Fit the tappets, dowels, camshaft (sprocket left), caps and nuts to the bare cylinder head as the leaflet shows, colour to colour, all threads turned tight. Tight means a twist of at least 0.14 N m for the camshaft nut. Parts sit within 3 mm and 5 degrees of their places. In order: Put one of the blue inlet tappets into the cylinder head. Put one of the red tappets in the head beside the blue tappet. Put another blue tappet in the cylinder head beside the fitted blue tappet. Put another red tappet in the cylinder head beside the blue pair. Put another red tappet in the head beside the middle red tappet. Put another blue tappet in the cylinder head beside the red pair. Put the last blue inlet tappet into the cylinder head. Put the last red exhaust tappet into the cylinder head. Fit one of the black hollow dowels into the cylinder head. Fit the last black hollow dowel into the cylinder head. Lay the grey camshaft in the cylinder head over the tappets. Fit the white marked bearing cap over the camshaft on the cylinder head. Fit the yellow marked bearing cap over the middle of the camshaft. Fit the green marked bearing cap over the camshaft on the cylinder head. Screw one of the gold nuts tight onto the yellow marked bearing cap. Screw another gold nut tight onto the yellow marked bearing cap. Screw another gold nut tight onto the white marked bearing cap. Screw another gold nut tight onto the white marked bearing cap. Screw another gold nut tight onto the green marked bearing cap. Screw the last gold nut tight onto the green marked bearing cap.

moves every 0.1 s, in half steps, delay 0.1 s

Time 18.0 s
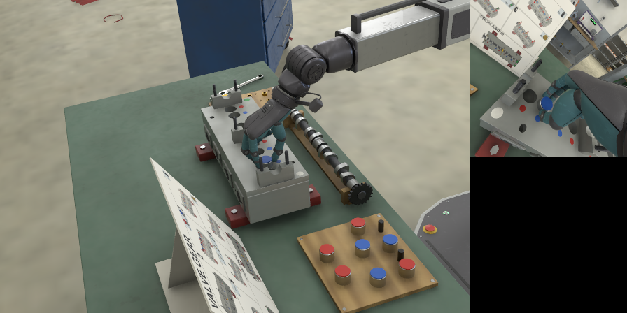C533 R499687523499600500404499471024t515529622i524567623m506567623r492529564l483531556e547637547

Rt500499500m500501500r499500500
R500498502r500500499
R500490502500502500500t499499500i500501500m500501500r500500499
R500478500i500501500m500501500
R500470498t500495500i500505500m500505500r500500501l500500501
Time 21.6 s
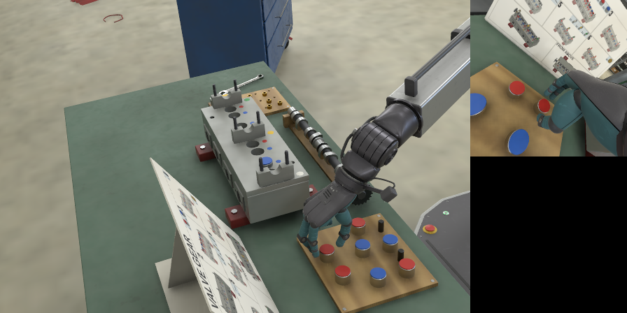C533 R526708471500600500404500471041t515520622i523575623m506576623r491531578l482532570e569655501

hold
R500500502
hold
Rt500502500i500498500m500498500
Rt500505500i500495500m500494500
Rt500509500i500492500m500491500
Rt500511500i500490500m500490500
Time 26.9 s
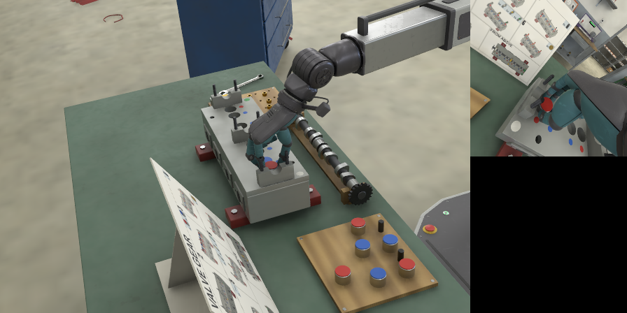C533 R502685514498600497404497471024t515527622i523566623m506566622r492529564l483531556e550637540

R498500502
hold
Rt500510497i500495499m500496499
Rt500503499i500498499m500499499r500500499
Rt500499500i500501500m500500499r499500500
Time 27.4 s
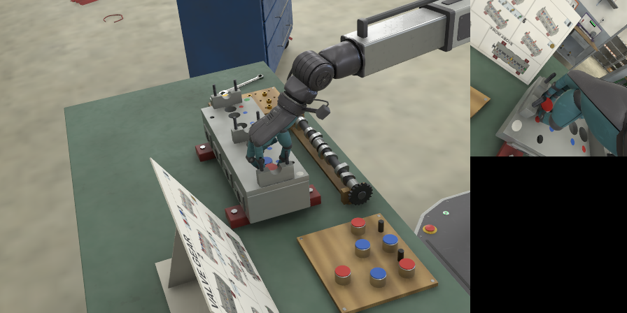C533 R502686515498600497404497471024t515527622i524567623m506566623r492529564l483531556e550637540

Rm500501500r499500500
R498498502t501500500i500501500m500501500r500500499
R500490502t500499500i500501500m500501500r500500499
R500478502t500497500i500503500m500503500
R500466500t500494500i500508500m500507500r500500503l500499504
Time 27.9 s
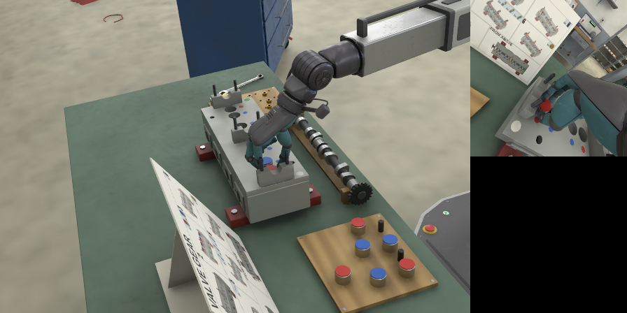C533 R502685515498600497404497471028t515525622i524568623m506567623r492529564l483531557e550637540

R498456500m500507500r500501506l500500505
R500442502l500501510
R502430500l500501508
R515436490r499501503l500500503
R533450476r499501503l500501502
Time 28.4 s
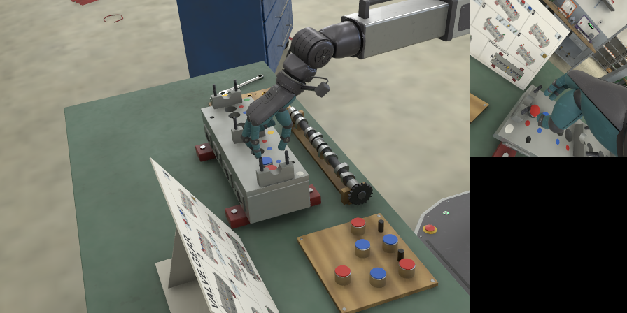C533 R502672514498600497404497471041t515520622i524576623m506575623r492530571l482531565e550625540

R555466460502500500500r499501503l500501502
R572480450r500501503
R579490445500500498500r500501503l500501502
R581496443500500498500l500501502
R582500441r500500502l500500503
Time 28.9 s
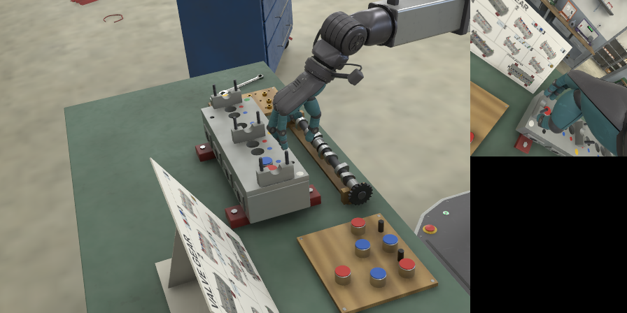C533 R518663503498600498404497471041t515519622i524576623m506575623r492531576l482532567e565617530

R584500442
R582500441500500498500
R582500441
R581508443
R577518447502500498500
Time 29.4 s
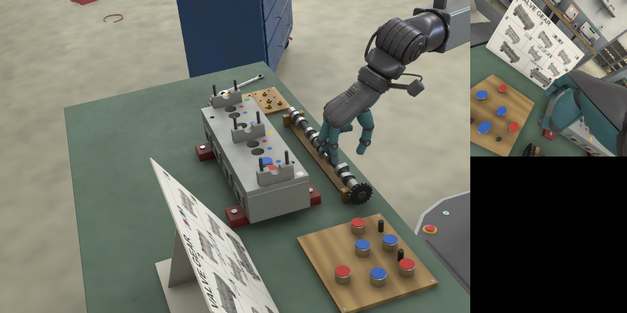C533 R542663486498600499404498471041t515519622i524576623m506575623r492532578l482532570e585617517

R564538455
R546560465
R526582481
R511594491
R502594498500498498500
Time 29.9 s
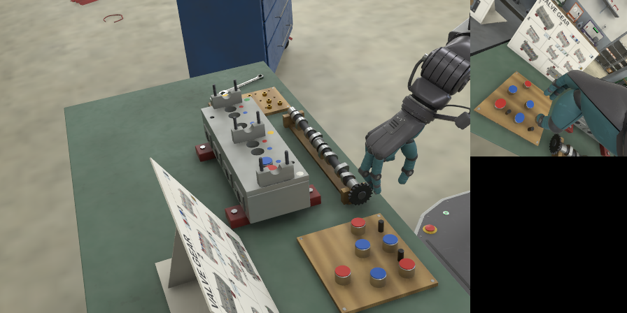C533 R558677475499600500404499471041t515519622i524576623m506575623r492532578l482532570e599629507

R500588500
R500570502
R500548502
R498526502
hold
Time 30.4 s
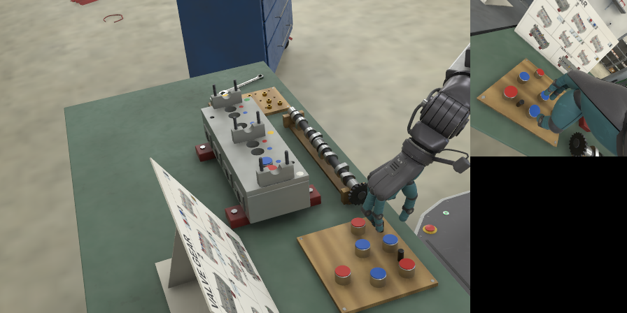C533 R559698474499600500404499470041t515519622i524576623m506575623r492532578l482532570e599647507

hold
hold
R500518502
R502534504
R500536502498500498500
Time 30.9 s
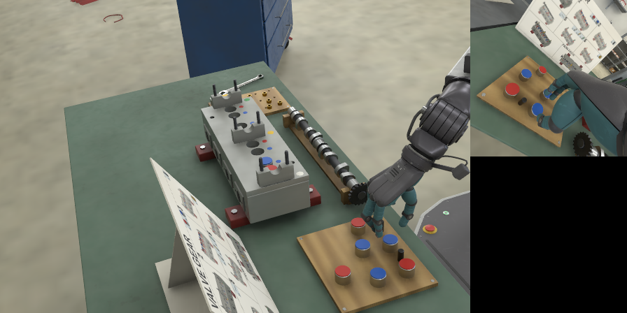C533 R559702475499600500404500471041t515519622i524576623m506575623r492532578l482532570e599649507

R500530502
R500526502
R498524502
R498514502
hold
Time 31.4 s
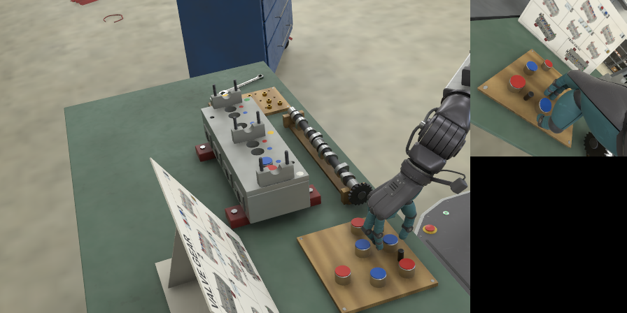C533 R559710475500600500404500470041t515519622i524576623m506575623r492532578l482532570e599656507

hold
Rt500504500i500496500m501497500
Rt500507500i500493500m501494500
Rt500510500i500490500m500491500
Rt500505500i500494500m500495500
Rt501505499r500499499l501500500
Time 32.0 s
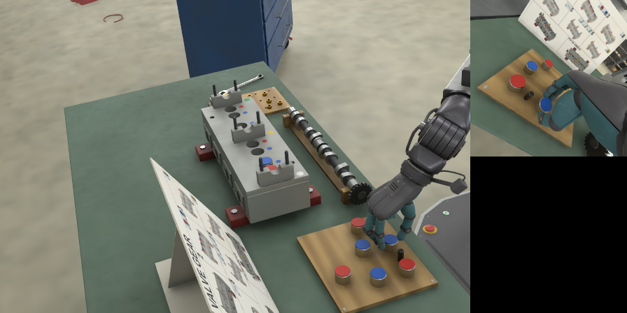C533 R559710475500600500404500471029t515525622i524569623m507570623r492532578l482532570e599656507

Rt501510497i499495499m500497499r500499496l501500497
Rt501513496i499493499m500495498l502499496
Ri499493498r500499496
R498496502t501513496i499491498m499492498r500499496l502500496
R498490502r500499496l501500496
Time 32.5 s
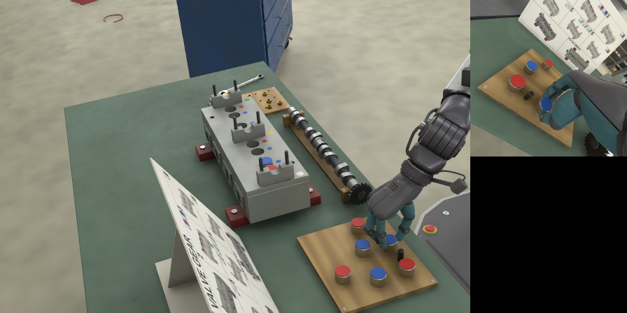C533 R559710475500600500404500471024t515528622i524568623m507568623r492530575l483531566e599656507

R498480502r500499496
R495470505m500494498r500499496l501499496
R486458512r500499496l501500496
R475446523
R464436534r500499496l500500498
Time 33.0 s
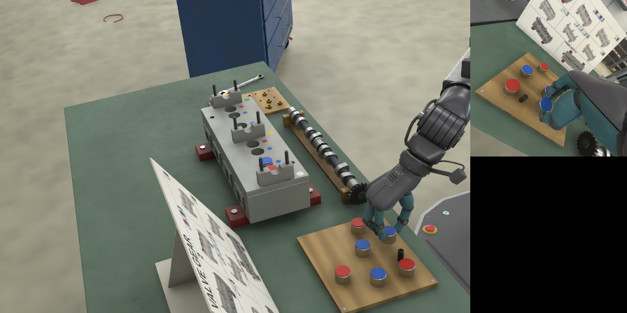C533 R558703476500600500404500470024t515528622i524567623m506567623r492529569l484531560e598651508

R457426541
R452422547r500500496l500500499
R452420547
R450422548
R445426552
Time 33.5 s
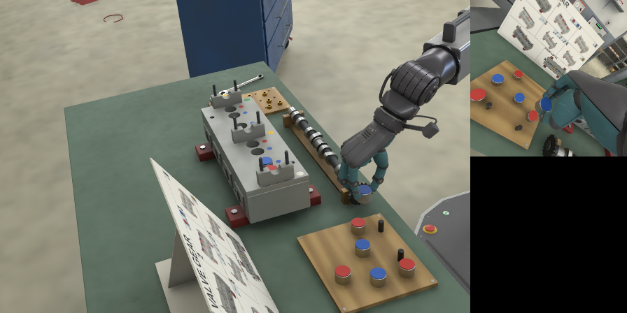C533 R546683487500600499404500470024t515528622i524567623m506567623r492528566l483531557e588633518

R441436557
R434448563
R429464568
R427480572
R425490574
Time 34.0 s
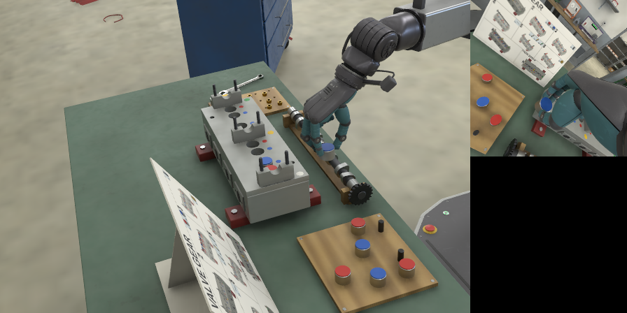C533 R530667503501600499405500470024t515528622i524567623m506567623r492528565l483531557e574620531

R425496574
R422502575
R422506575
R427514572
R434528567
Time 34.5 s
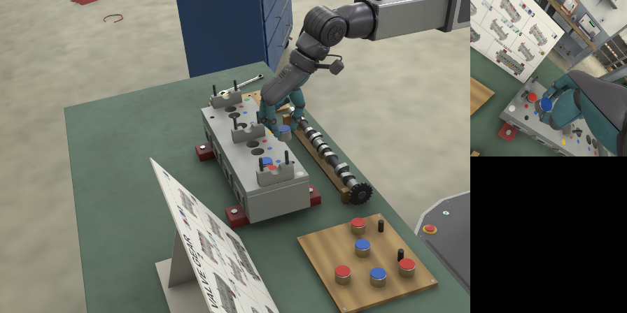C533 R509666523501600499405500470024t515528622i524567623m506567623r492528565l483531557e555619548

R443540556
R459546539
R472544529
R486530516
R493518507
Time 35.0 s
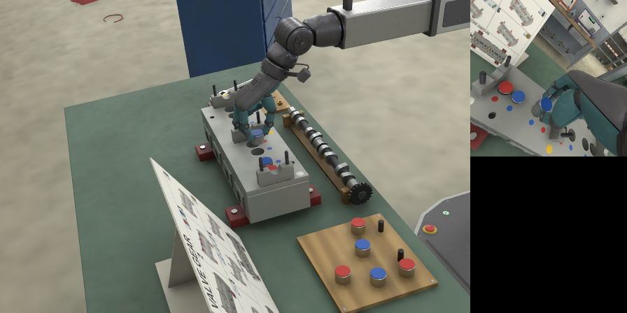C533 R495677537501600499405500470024t515528622i524567623m506567623r492528565l483531557e543628558

hold
R498500502
hold
hold
R504512502502500502500
R506524503
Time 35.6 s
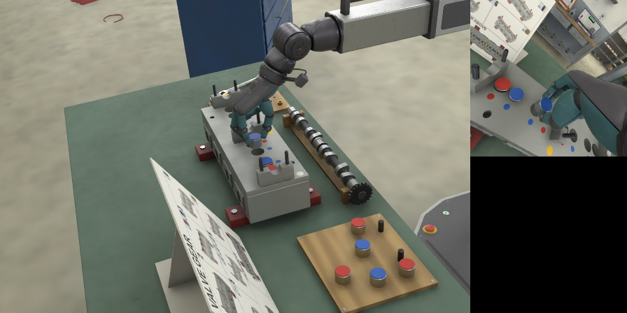C533 R494679537500600500404500470024t515528622i524567623m506567623r492528565l483531557e543630559

R504520500502500502500
R500512500
R498508502
R496506503
R498512502
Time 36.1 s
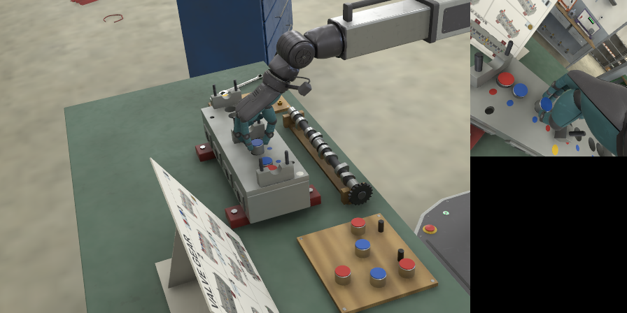C533 R495684538498600501404499470024t515528622i524567623m506567623r492528565l483531557e544635559

R500516502t500513496m500493497r500501497
R498514502
hold
R500500502
hold
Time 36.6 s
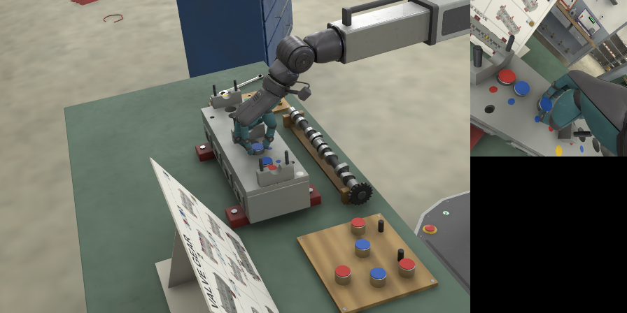C533 R495686538499600501404499470024t515527622i524566623m506566622r492529564l483531557e544637559

Rt501510497i499495499m500495498r500500499
Rt500503499i500498499m500498499l501500500
Rt500499500i500501500m500501500r499500500l501500500
Rr499500500l500500501
R498498502t500499500i500501500m500501500r500500499l500500501
R498488502i500501500m500501500r500500499
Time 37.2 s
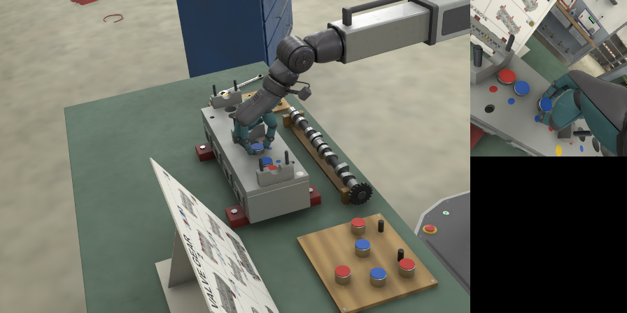C533 R495686538498600501404499470027t515526622i524568623m506568623r492529564l483531556e544637559

R500478500t500497500i500503500m500503500
R502474498t500494500i500507500m500507500r500500503l500500503
R507470495r499501506l500500505
R516462486502500500500l500501510
R527452473504500500500l500501506
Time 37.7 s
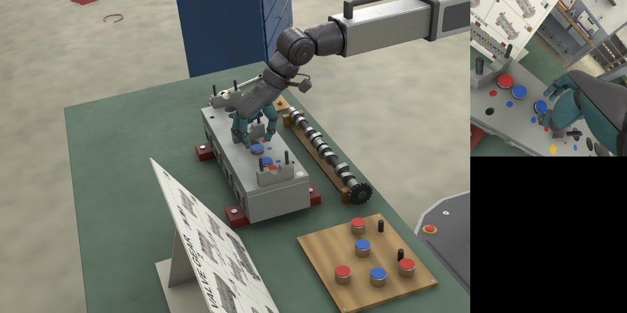C533 R495681537498600501404499470038t514521622i524574623m506574623r492529567l483531559e545632558

R543444457504498500500r500501503
R555444448506498501500i499500500r500501503l500501502
R566454437506498501500r500501503l500501503
R573470430506498501500r500501503
R571486432506498501500r500501503l500501502
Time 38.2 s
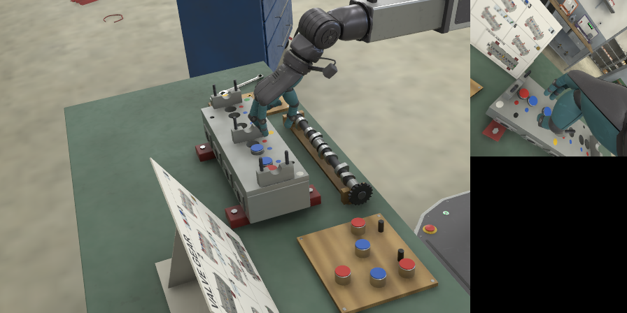C533 R509667525497600506405499469041t514520622i524575623m506575623r492531574l482532566e557620546

R568498434506498501500l500501502
R571512432504498500500r500500502l500500504
R571526432504498500500
R564544437506498501500
R555558448506498501500
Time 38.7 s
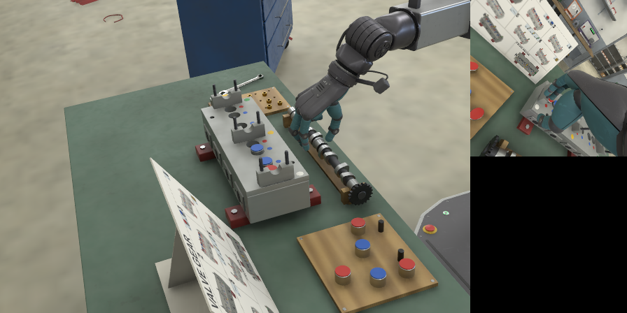C533 R529668505495599511405499468041t514520622i523575623m506575623r492532578l482532570e575621529

R541558461504500500500
R529556473502500500500
R525560477504498500500
R525566475504498500500
R523568477504498500500
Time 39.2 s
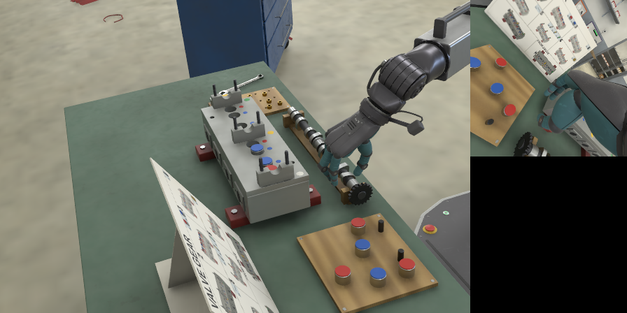C533 R540684495494599516406499467041t514520622i523575623m506575623r492532578l482532571e586635518

R520562480
R514546488
R507528495500500500500
R502514498
hold
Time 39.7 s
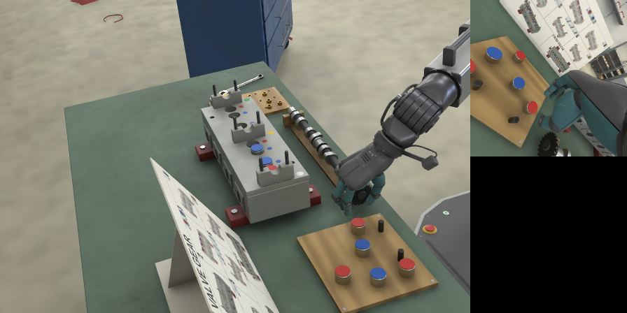C533 R545699490493598518406500466041t514520622i523575623m506575623r492532578l482532571e590647513

hold
hold
R496516502
R496534502500498498500
R498536502
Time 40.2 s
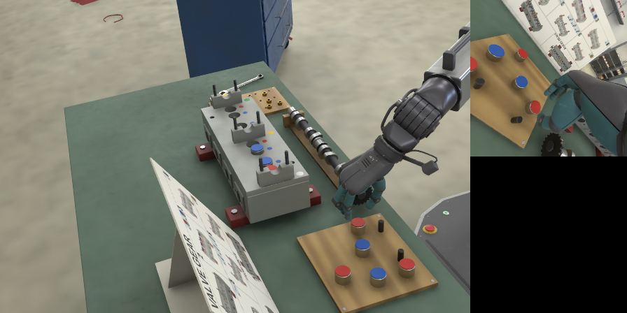C533 R545702490493598518406500466041t514520622i523575623m506575623r492532578l482532571e590649513

R498532502
R498528500
R498524500
hold
R500502502
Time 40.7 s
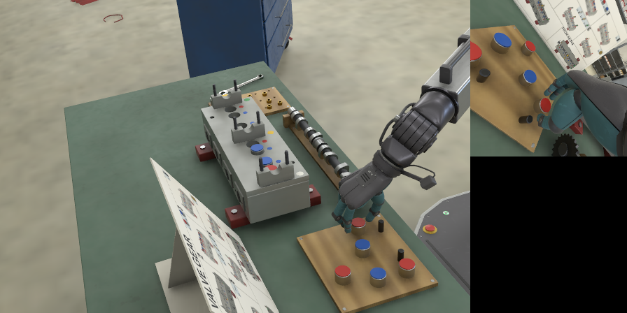C533 R545710490494598518406500465041t514520622i523575623m506575623r492532578l482532571e589656513

R500500502
hold
Rt501502500m500499500
Rt501505500i500496500m500496500
Rt500509500i500493500m500492500
Rt500511500i500490500m500490500
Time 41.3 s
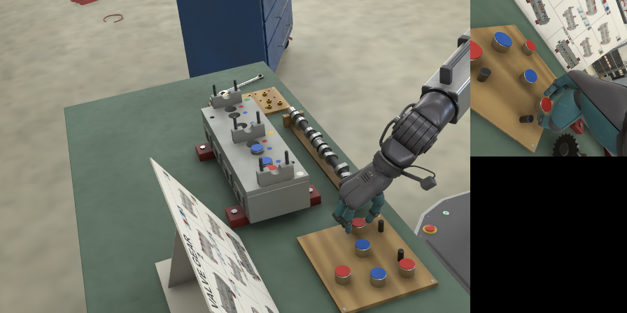C533 R545710490494598518406500465036t515522622i523573623m506573623r492532578l482532571e589657513

Rt500501500i500495500m500499500
Rt501504499i500499500m500499500r500499498l501500499
Rt501510496i499498499m500497498r500499496l501499496
Rt501512496i499497499l502499496
R498498502t501507498m500497499r500499496l502499496
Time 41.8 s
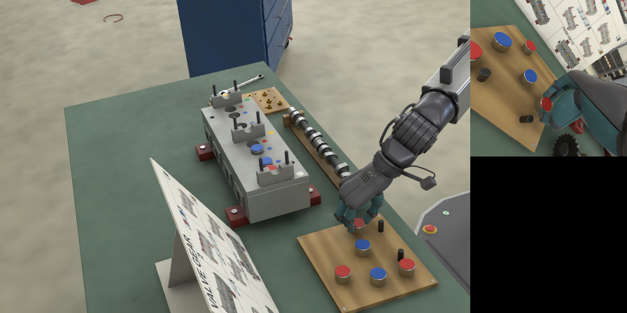C533 R545710490494598518406500465025t515529621i523569623m506568622r492531576l482532568e589657513

R498492502t500507498i500494499m500495499r500499496l502500496
R498484502r500499496l501499496
R498470502t500508498r500499496l501499496
R496456503r500499496l501499496
R493438507t501509498m500495498r500499496
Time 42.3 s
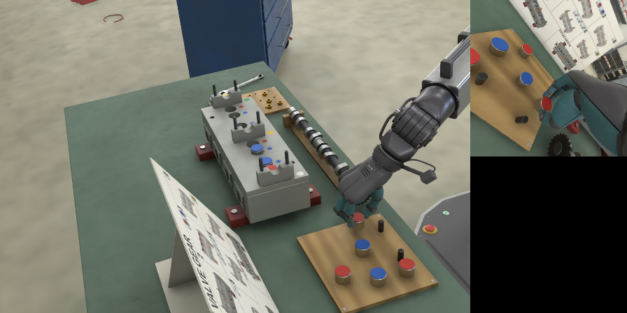C533 R545705490494598518406500465025t515528621i524568623m506568623r492529571l484530562e589653513

R491420509r500499496l500500498
R488408513t501511497i499494499m500494498r500499496l500501498
R484402516t501512496r500500496
R475404523l500501499
R466414534i499494499r499500497l500501499
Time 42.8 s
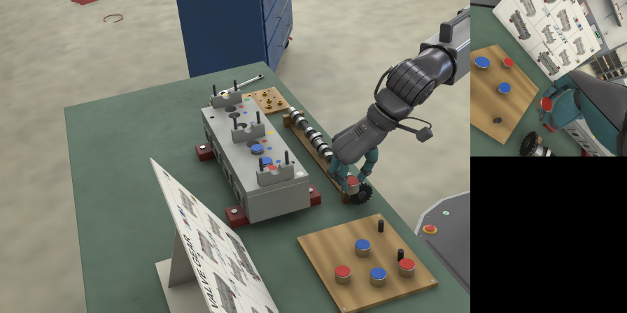C533 R542681493494598518406500465024t515529621i524568623m506567622r492528566l483530558e587635515

R452434551t501512497i499493499m500493498r499500497
R440454563
R431476570
R429492574
R426498576
